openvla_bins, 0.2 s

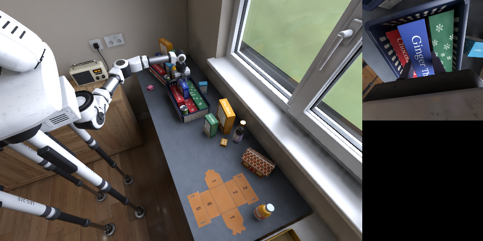R 9 -270 1226, 7 62 78, 93 -32 17, 41. Base. Camera 921, -6 -62 -78

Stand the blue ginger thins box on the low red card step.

128 129 129 128 128 128 131 128 128 128
